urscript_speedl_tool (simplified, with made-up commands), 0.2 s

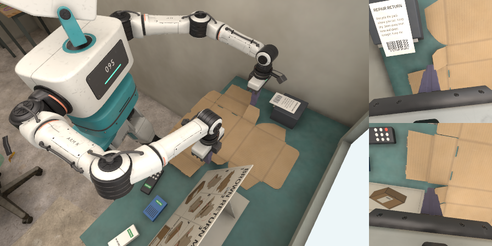R 37 767 372, 0 100 1, 63 -1 77, 0. L 267 765 654, 0 100 -1, -63 -1 -77, 0. Base. Camera 826, -6 81 59, 100 7 0

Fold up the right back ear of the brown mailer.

right: speedl(in_tool([0.000, 0.106, -0.061, -0.46, -0.03, 0.02]), a=5)
right: rq_move(255)
left: speedl(in_tool([-0.001, 0.106, -0.063, -0.48, 0.00, -0.03]), a=5)
left: rq_move(255)
set_base([0.000, 0.000, 0.00])
